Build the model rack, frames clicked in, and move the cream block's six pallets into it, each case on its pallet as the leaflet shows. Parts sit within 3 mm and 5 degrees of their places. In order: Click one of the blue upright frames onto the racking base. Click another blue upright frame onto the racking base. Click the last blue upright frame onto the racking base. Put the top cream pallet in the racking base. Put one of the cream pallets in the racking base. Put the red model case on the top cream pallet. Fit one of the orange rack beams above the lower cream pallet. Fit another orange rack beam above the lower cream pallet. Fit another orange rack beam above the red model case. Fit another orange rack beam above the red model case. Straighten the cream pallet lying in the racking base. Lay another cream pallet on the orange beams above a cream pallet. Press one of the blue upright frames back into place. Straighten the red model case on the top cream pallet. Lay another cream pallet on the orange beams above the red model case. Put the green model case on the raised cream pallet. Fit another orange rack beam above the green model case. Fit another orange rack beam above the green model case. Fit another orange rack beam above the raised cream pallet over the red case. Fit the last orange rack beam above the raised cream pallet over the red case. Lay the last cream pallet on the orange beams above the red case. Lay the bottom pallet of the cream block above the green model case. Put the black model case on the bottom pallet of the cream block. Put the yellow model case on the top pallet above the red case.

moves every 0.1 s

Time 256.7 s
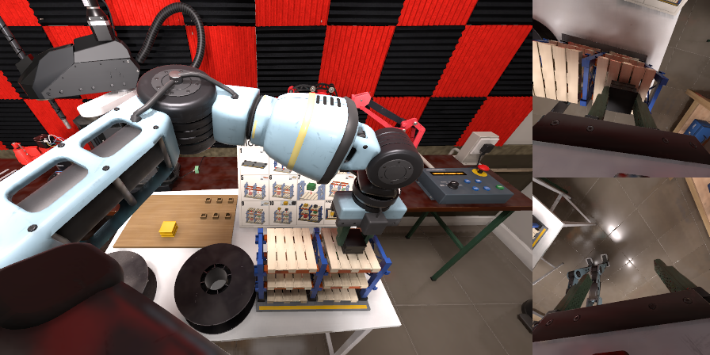C540 R619576237500600501590500456110e632545164 L546602314499600501600501502039e470532322 E527540

L500507501500499501513
L500503500500500500500
hold
L500500500
hold
hold
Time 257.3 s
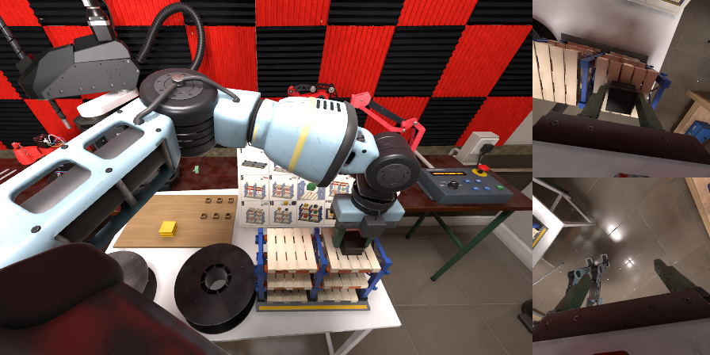C540 R619576237500600501590500456110e632545164 L546604314499600501600501502052e471533322 E527540

hold
L500488500
L498477500500500500504
L489473504e486482501
L478478508
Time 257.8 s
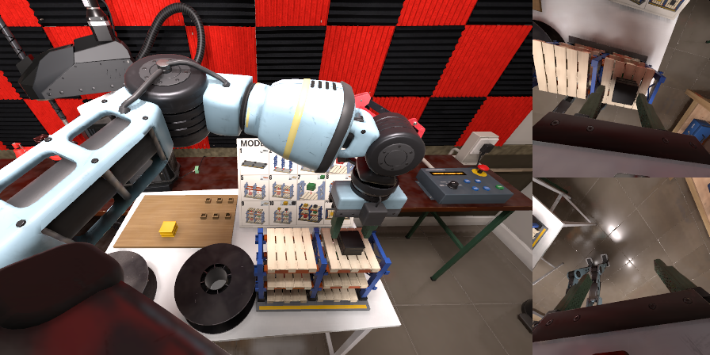C540 R619576237500600501590500456110e632546165 L543595316499600502600501502056e468529323 E527540

L464487514
L454498518499500500500
L450504519e449500510
L450506518e450500506
L450508517e450505504
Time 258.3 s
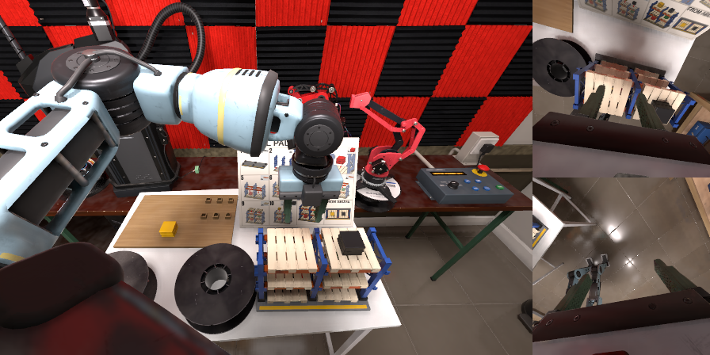C540 R619576237500600501590500456110e633546164 L518595324499600501600501502056e444527327 E527540

L451511517500501500500e451507501
L450515516e452509498
L451514516e454509495
L451517515e456512493
L451518515e457512490
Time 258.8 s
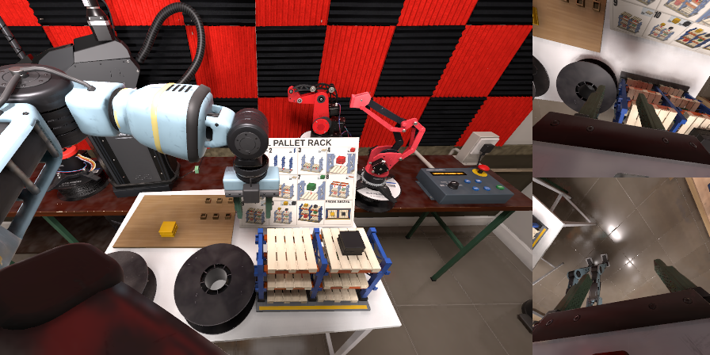C540 R619575237500600501590500456110e632545164 L490603332499600500600501501056e417532325 E527540

L451517515
L452517515
L451519515
L452518515
L453520514e466510480
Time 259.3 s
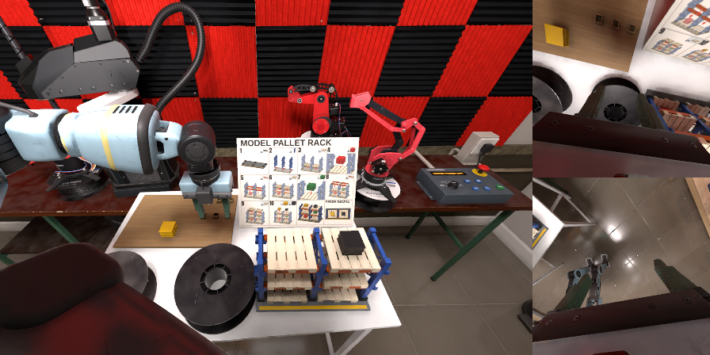C540 R619576237500600501590500456110e632545164 L464613341499600500600501501056e395540316 E527540

L453520515e469509479
L453520516e472511479
L452521515500501500500e476510480
L453522514
L454521514
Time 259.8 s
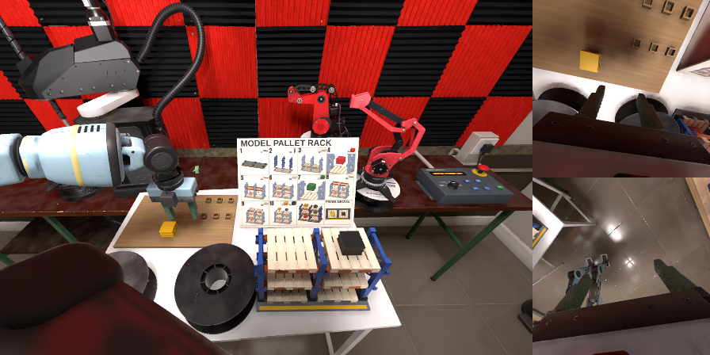C540 R619576237500600501590500456110e633545164 L438624348500600500600500500056e380546304 E527540

L455521514
L458522513
L468523510
L480524507
L491520503
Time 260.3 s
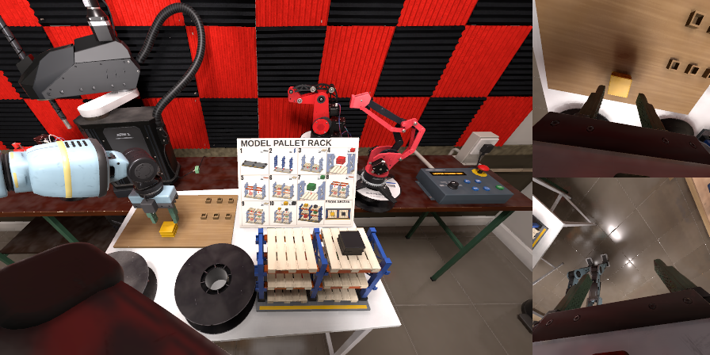C540 R619576237500600501590500456110e633545164 L421637354500600499600500500056e376549299 E527540

L497514501
L500507500
L500503500
hold
hold
hold
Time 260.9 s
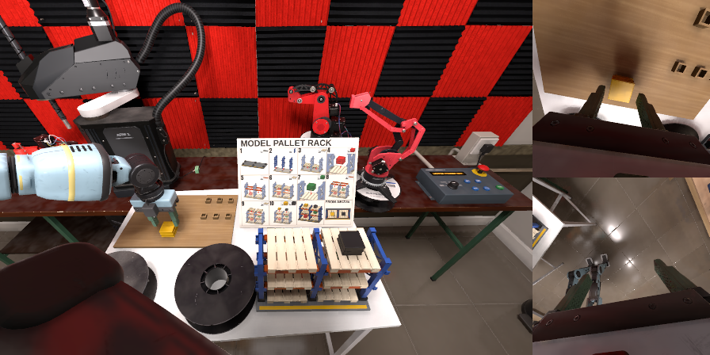C540 R619576237500600501590500456110e633545164 L421640354499600499600501500056e376550300 E527540

L500509501
L499518501501500501500
L499519501
L500515501
L500508500
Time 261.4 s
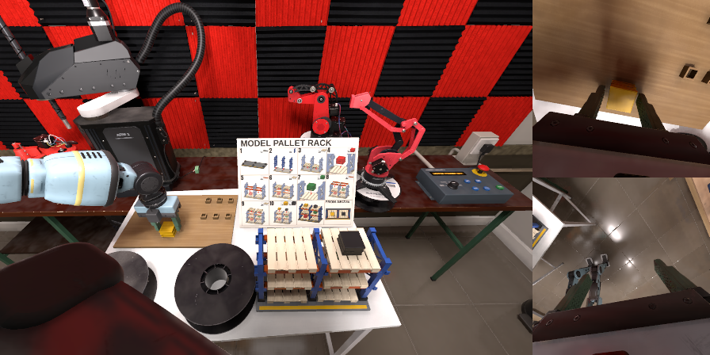C540 R619576237500600501590500456110e633545164 L420647354499600500600501500056e379552302 E527540

hold
L500500500
L500500500500500500476
hold
hold
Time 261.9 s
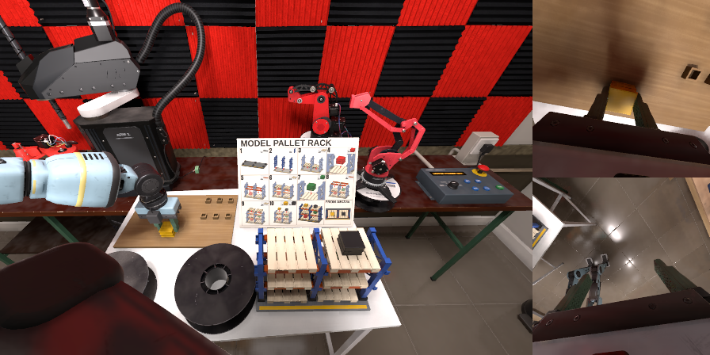C540 R619576237500600501590500456110e633545164 L420648354499600500600501500039e379552303 E527540

hold
hold
hold
L500489500500500500490
L501476499
L507467496
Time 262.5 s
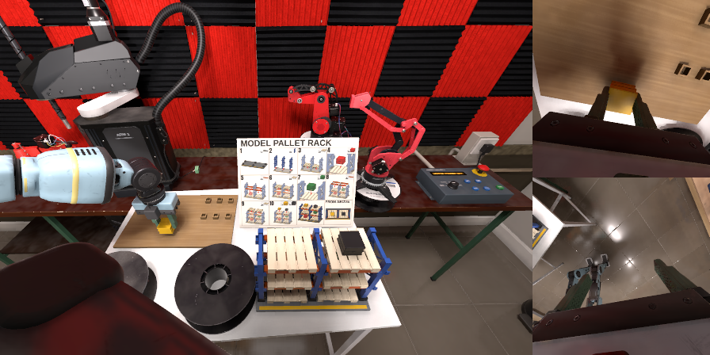C540 R619576237500600501590500456110e633545164 L421641354499600500600501500039e377551301 E527540

L516463493
L528466488
L538471483
L543473481
L543474480
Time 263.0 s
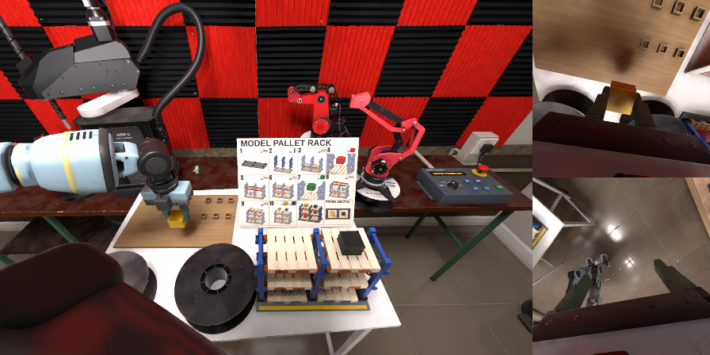C540 R619576237500600501590500456110e632545164 L439624346498600501600502500039e378548301 E527540

L543474480e514489515
L543474480e519487518
L544473481
L543474481
L543474481500499499500
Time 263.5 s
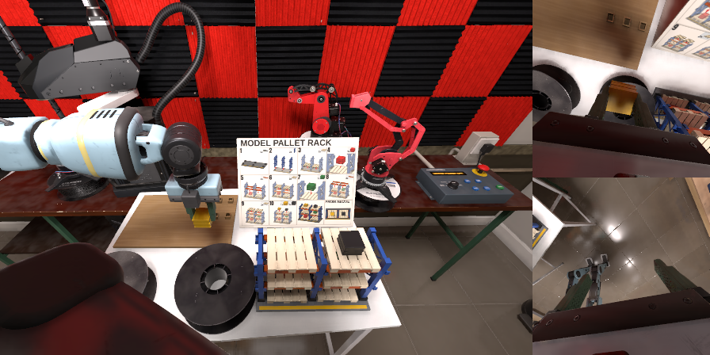C540 R619576237500600501590500456110e632545164 L462609335498600501600502500039e388542311 E527540

L543474480
L544475480e534482519
L545477480e538480518
L546479480
L546483480
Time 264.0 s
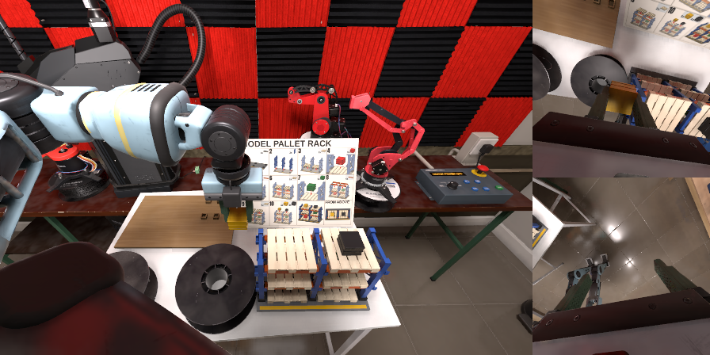C540 R619577238500600501590500456110e633545165 L487597325499600502600501501039e408534322 E527540

L547487480
L548489480500500500500e551487510
L546493481e549487507
L541498483
L528508487
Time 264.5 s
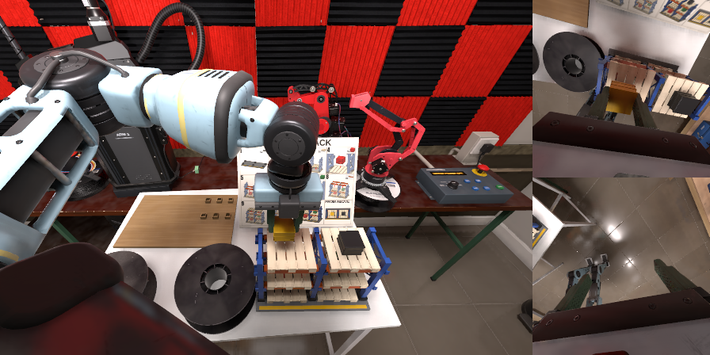C540 R619576237500600501590500456110e632545165 L511593315498600502600502501039e434528327 E527540

L516518493
L506520498
L501516500500499500500
L500508500
hold
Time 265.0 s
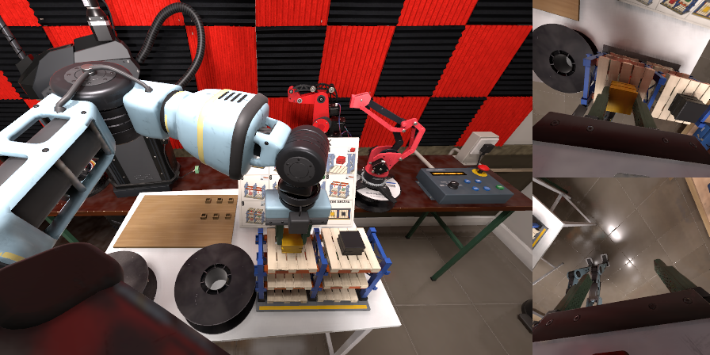C540 R619576237500600501590500456110e632545164 L514601314498600502600501502039e439532328 E527540

L500500500
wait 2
L500504500500501500500
L500507501
L500507501
L500505500500500500513
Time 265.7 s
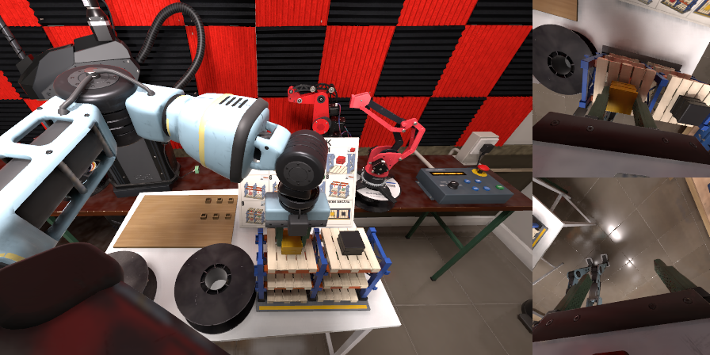C540 R619576237500600501590500456110e632545164 L514603314499600502600501501039e439533328 E527540

L500503500
hold
L500501500
hold
hold
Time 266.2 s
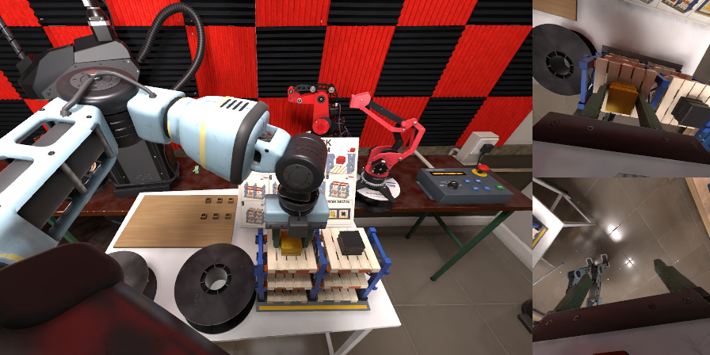C540 R619576237500600501590500456110e632545164 L514604314499600502600501501052e439534328 E527540

hold
L500488500
L498476499
L489471497e484483497
L476473494e474485496
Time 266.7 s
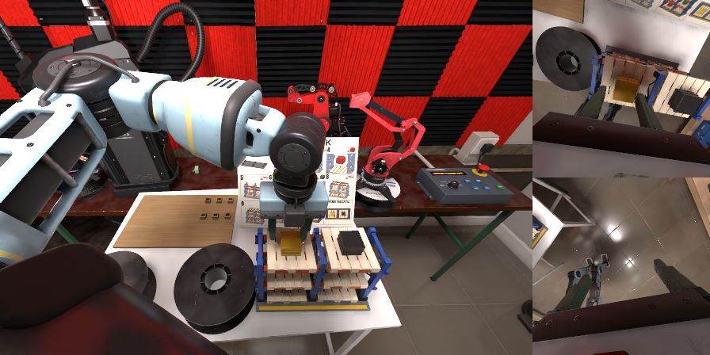C540 R619576237500600501590500456110e632545164 L510594313499600502600501501052e436529327 E527540

L462480490500500500500e461490494
L453487488e452494492
L453493487
L459493488
L470495492
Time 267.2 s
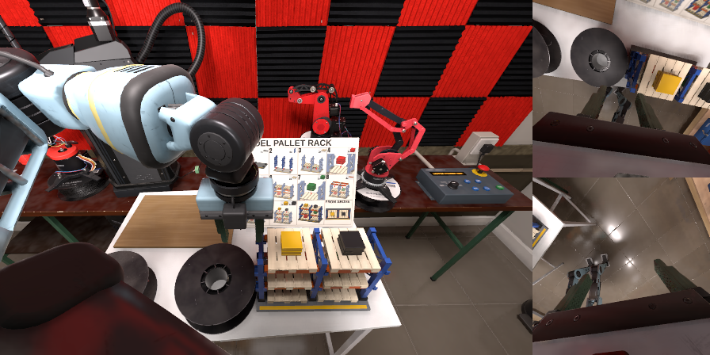C540 R619576237500600501590500456110e633545164 L488588307499600502600501501052e414527323 E527540

L482497495
L492499498
hold
hold
hold
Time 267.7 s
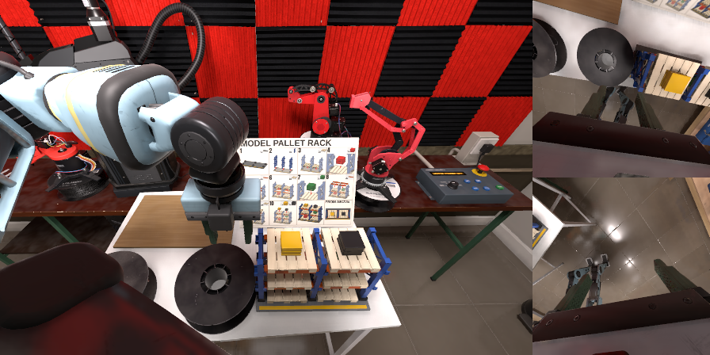C540 R619576237500600501590500456110e632545164 L484588306499600502600501501052e409528321 E527540

hold
hold
hold
hold
hold
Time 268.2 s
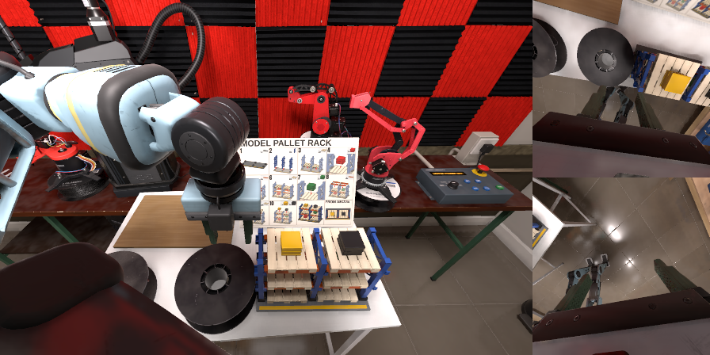C540 R619576237500600501590500456110e633545164 L484588306499600502600501501052e409528321 E527540

hold
hold
hold
hold
hold
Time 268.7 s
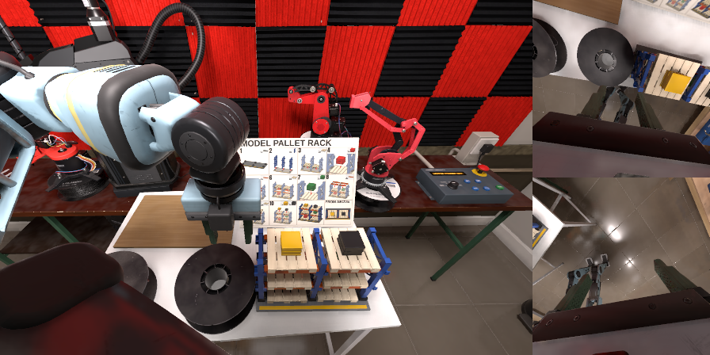C540 R619576237500600501590500456110e633545164 L484588306499600502600501501052e409528321 E527540

done
